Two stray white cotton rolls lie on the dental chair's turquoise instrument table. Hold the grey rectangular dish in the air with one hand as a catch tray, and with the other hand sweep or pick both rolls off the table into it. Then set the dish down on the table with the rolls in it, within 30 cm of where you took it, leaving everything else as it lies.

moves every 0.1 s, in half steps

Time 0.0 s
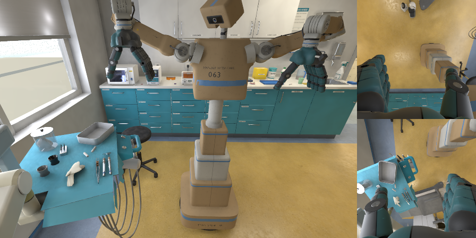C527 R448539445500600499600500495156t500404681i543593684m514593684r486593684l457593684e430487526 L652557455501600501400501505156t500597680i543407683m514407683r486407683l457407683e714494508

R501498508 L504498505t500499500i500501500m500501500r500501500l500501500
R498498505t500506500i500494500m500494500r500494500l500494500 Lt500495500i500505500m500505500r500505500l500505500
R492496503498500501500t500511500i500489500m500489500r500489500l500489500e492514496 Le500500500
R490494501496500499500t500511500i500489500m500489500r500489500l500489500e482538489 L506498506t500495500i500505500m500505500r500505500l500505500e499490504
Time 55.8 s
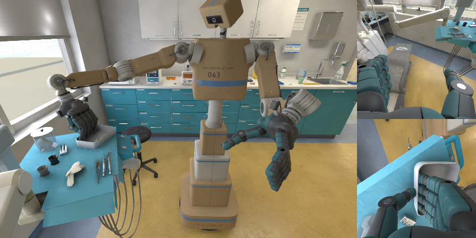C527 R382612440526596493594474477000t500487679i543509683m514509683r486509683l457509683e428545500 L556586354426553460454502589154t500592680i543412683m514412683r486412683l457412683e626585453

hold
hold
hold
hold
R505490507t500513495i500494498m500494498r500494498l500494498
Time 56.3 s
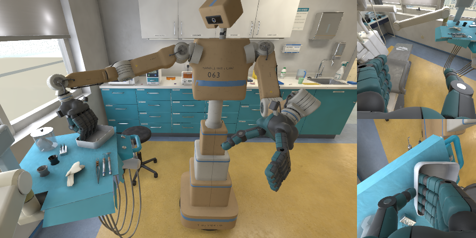C527 R382612440526596493593473476000t500487679i543509683m514509683r486509683l457509683e428545500 L555586354426553460454502589154t500592680i543412683m514412683r486412683l457412683e626585453

R505488507t500501500i500499500m500499500r500499500l500499500
R506488506t500499500i500501500m500501500r500501500l500501500
Rt500499500i500501500m500501500r500501500l500501500
Rt500498499i500502499m500502499r500502499l500502499
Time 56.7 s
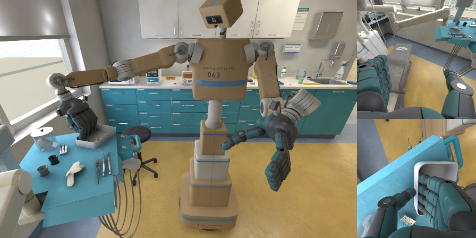C527 R382611440526596493593473476001t500485680i543511684m514511684r486511684l457511684e428545500 L555586354426553460454502589154t500592680i543412683m514412683r486412683l457412683e626585453

Rt500498499i500503499m500503499r500503499l500503499
Rt500491499i500510499m500509499r500509499l500509499
Rt500485500i500514500m500514500r500514500l500514500
Rt500488501
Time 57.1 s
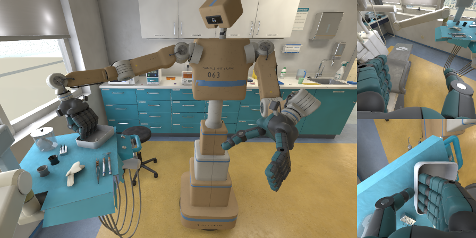C527 R382611440526596493593473477014t500479679i543519683m514519683r486519683l457519683e428545500 L555586354426553460454502589154t500592680i543412683m514412683r486412683l457412683e626585453

hold
hold
hold
hold
R506486506
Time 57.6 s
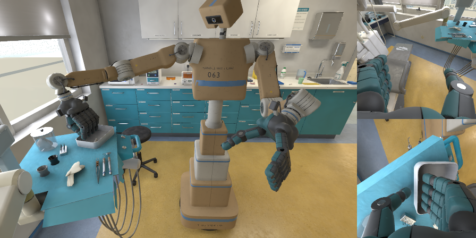C527 R382611440526596493593473477029t500472680i543526683m514526683r486526683l457526683e428545500 L555586354426553460454502589154t500592680i543412683m514412683r486412683l457412683e626585453

R506472506
R506456506
R506444506
R506426506
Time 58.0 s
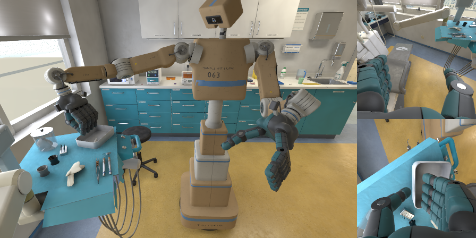C527 R382604440526596493594474476029t500471680i543526683m514526683r486526683l457526683e427541502 L555586354426553460454502589154t500592680i543412683m514412683r486412683l457412683e626585453

R507416508
R507416508
R506424506
R506440506
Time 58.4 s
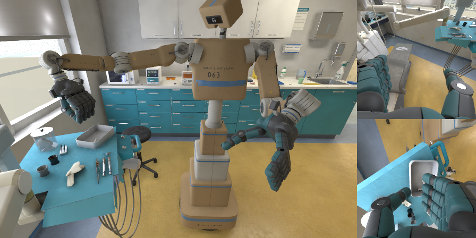C527 R382587440525596493594474477029t500471680i543526683m514526683r486526683l457526683e425534502 L555586354426553460454502589154t500592680i543412683m514412683r486412683l457412683e626585453

R506454506
R509476507
R507490508
hold
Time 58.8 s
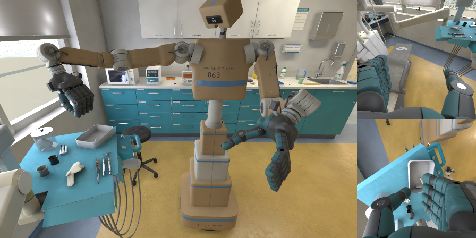C527 R382581440526596493593473476029t500471680i543526683m514526683r486526683l457526683e425531501 L555586354426553460454502589154t500591680i543412683m514412683r486412683l457412683e626585453

hold
hold
hold
R510496505
hold
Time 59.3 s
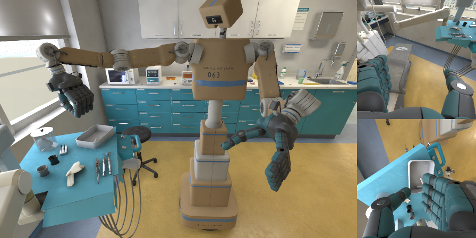C527 R382581440526596493593473477029t500471680i543526683m514526683r486526683l457526683e425531501 L555586354426553460454502589154t500592680i543412683m514412683r486412683l457412683e626585453

hold
hold
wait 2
R508496506
hold
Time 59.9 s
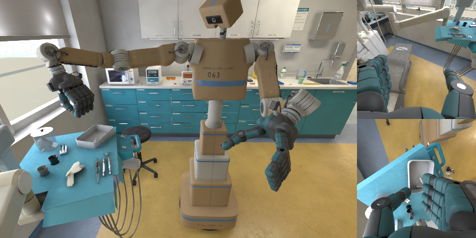C527 R382581440526596493593473477029t500471680i543526683m514526683r486526683l457526683e425531502 L555586354426553460454502589154t500592680i543412683m514412683r486412683l457412683e626585453

hold
hold
hold
hold
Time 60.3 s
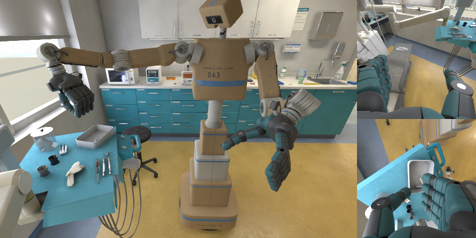C527 R382581440526596493593473476029t500471680i543526683m514526683r486526683l457526683e425531502 L555586354426553460454502589154t500592680i543412683m514412683r486412683l457412683e626585453

hold
hold
hold
hold
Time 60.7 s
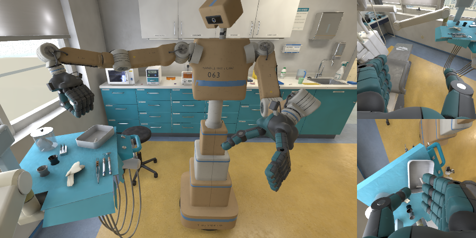C527 R382581440526596493593473476029t500471680i543526683m514526683r486526683l457526683e425531502 L555586354426553460454502589154t500592680i543412683m514412683r486412683l457412683e626585453

done
